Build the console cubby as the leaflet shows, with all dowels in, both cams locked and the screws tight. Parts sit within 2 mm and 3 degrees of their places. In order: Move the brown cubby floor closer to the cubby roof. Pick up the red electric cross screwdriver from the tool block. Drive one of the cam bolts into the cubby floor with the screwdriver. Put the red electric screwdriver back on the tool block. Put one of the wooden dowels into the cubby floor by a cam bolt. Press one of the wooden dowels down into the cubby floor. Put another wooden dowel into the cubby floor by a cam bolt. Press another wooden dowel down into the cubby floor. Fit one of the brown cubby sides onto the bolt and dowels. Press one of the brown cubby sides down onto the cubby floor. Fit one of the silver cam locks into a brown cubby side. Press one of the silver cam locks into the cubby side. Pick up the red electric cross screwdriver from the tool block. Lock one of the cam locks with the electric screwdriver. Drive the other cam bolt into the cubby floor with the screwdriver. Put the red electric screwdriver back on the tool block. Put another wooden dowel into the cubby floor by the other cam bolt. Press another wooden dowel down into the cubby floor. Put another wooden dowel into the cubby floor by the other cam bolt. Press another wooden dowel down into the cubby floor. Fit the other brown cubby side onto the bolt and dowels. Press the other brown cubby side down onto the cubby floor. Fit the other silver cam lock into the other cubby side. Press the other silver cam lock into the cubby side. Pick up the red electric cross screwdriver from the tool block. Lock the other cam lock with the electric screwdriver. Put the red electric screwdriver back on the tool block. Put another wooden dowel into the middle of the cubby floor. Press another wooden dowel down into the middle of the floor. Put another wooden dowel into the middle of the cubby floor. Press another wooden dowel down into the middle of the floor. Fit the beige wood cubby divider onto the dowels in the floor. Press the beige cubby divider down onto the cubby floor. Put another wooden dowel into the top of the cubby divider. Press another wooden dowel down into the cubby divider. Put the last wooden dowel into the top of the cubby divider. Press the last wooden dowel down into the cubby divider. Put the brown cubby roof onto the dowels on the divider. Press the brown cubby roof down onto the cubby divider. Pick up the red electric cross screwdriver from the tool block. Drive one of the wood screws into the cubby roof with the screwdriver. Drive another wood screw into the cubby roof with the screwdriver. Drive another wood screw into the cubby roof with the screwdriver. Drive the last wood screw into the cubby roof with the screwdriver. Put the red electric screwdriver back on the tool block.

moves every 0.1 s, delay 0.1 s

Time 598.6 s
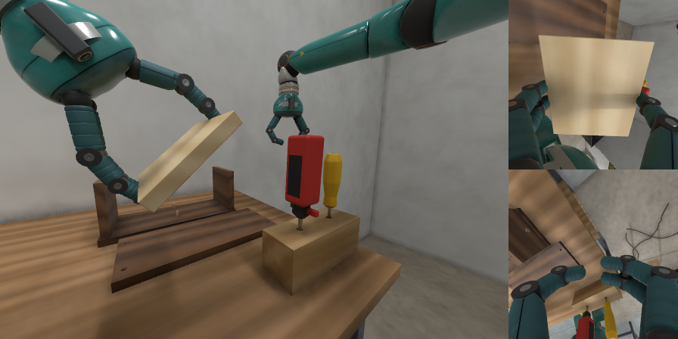C508 R524499383497600498600503505017t500482630i512517630m488517631e575446329 L476501302557573538561432540114t500566646i512435646m488435647e385457232

hold
hold
hold
R500499500
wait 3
B503499500
B514496500
B529493501
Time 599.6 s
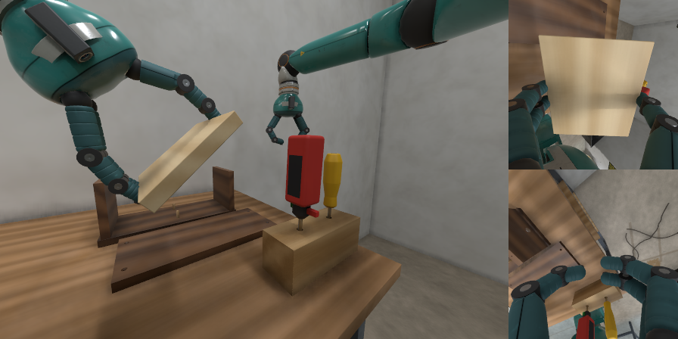C508 R524498383497600498600503505017t500482630i512517630m488517631e575446329 L476501302557573538561432540114t500566646i512435646m488435647e385458233

B542490501
B551488501
B555487502
B553487502
L500499499 B547489501
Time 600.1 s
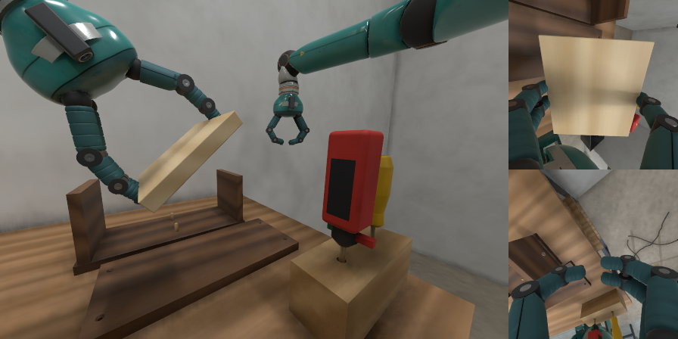C508 R525498383497600498600503505017t500482630i512517630m488517631e575446328 L476501303557573538561432540114t500566646i512435646m488435647e385457232

B536491501
B522494501
B508498500
Lt500476503i500522503
hold
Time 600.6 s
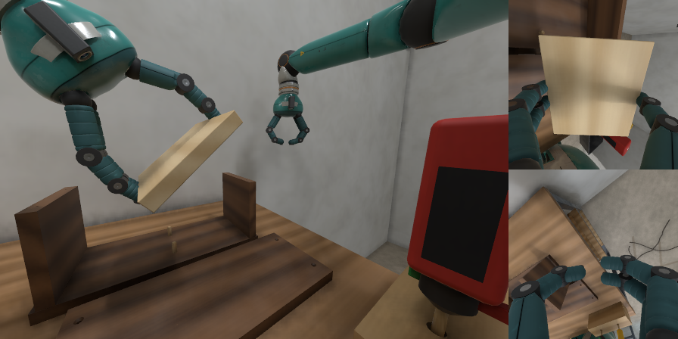C508 R524499383497600498600503505017t500482630i512517630m488517631e575445328 L476501302557573537561432540114t500566646i512435646m488435647e385457232

hold
hold
hold
hold
hold
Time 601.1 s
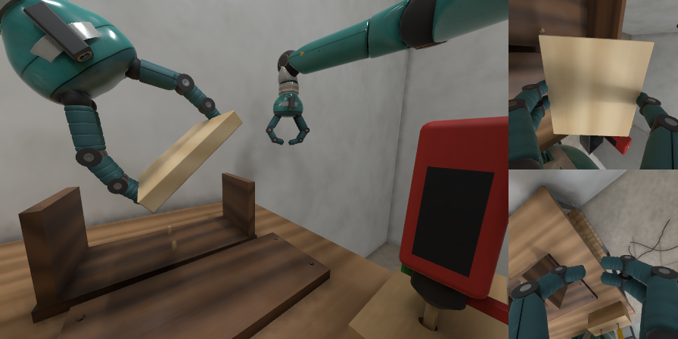C508 R524498383497600498600503505017t500482630i512517630m488517631e575446328 L476501302557573538561432540114t500566646i512435646m488435647e385457232

Rt500498503i500503503m500503503
Rt500485512i500516513m500516512
Rt500464518i500536518m500537517
Rt500454512i500546512m500546512
Rt500463504i500539503m500539503
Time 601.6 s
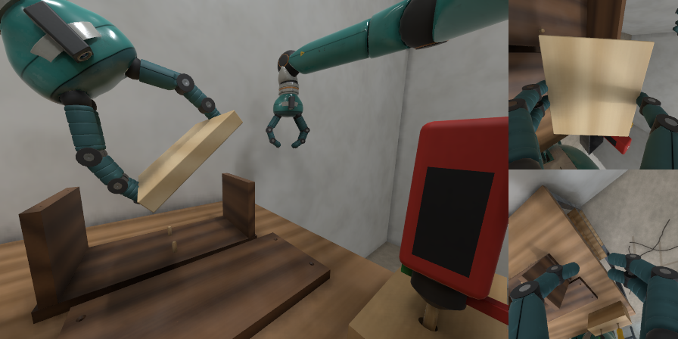C508 R524498383497600498600503505051t500466643i512534644m488534644e575446328 L476501302557573538561432540114t500566646i512435646m488435647e385457232

Rt500476498i500523498m500523498
hold
hold
R500500499t500500499i500500499m500500499
R497498494499499502500t500509500i500491500m500491500
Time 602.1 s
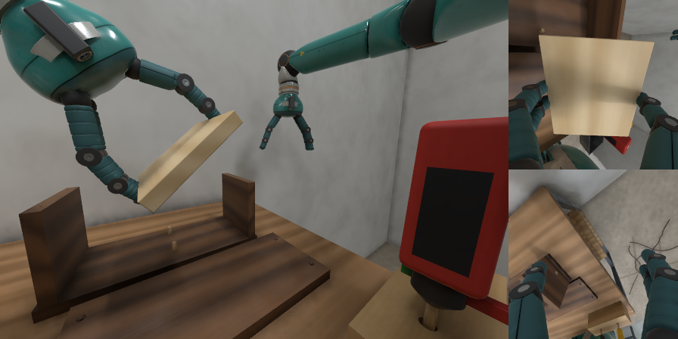C508 R524498383497600498600503505126t500425646i512573647m488574647e575446329 L476501302557573538561432540114t500566646i512435646m488435647e385457232

R493495488498497504500t500511500i500489500m500488500
R487491477496494507500t500511500i500489500m500488500
R482487467494491511500t500508499i500490499m500489499
R478485459493490514500t500506499i500490499m500489499 L500500500501500499500
R475484454492489515500t500505500i500489500m500488500
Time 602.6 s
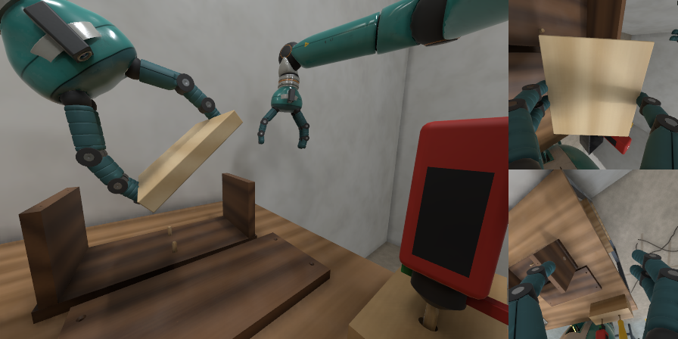C508 R519495373487599492598514514102t500439646i512559647m488558647e580445327 L476501302557573538561432540114t500566646i512435646m488435647e385457232

R474484452492488516500t500506500i500488500m500487500 L500499499
R473484452493488517500t500508500i500488500m500487500 L500499499500500499500
R473484452494489518500t500509500i500488500m500488500e515498491
R473486452494489519500t500509500i500488500m500488500 L500500500501499499500
R471487452494489519500t500509500i500489500m500495500
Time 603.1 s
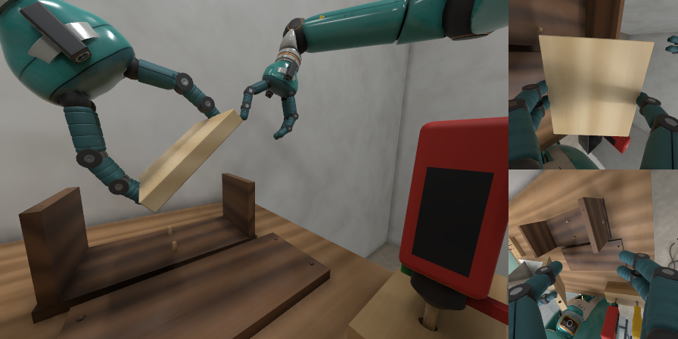C508 R504486347462589476584544530073t500449646i512541647m488539646e588445322 L476501302558572538560430540114t500566646i512435646m488435647e384458232

R471491453495490519500t500509500i500495500m500495500 L501500500500500499500
R474497461497492516500t500509500i500496500m500496500
R478505471498494512500t500511500
R483509482498497507500t500502500i500496500
R489510490499499503500t500502500i500499500
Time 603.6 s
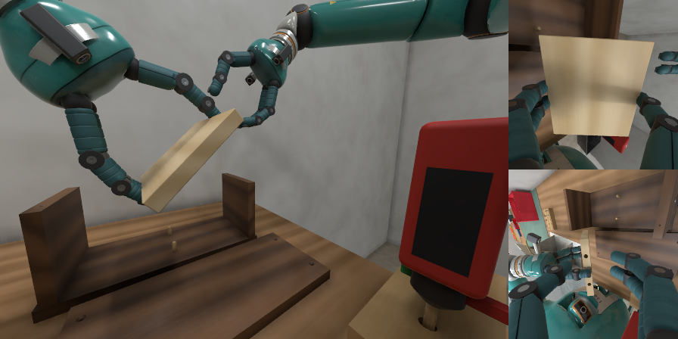C508 R489483325443573462561569539050t500464646i512531647m488531646e592447321 L476501302559571539559429539114t500566646i512435646m488435647e384459231

R495506496t500503499i500499500m500499500
R499502499t500507498i500497499m500496499
Rt500501500i500499500m500499500
Rt500501500i500501500m500501500
R499501500t500500501
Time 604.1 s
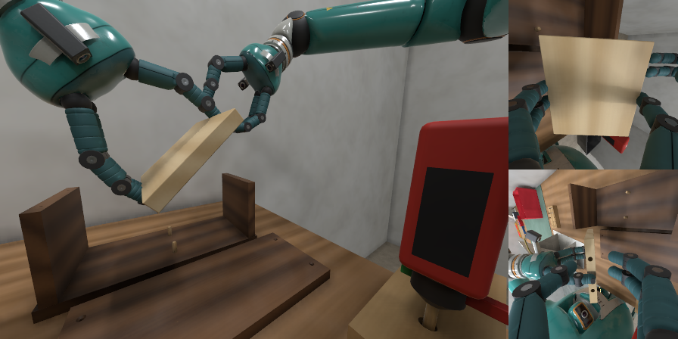C508 R486485322441571461559570539042t500468645i512528646m488528646e591447321 L476501302559571539559429539114t500566646i512435646m488435647e384459231

R495503498499500501500
R491506495
R488510493e493499504
R487512493e491499505
R487512492500499501500e492500505
